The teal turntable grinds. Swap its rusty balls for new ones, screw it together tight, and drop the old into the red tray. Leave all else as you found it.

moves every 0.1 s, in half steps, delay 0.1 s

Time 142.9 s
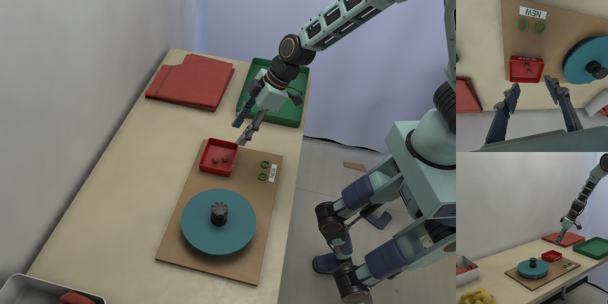C549 R519683433458591493516500401060e601555411

done
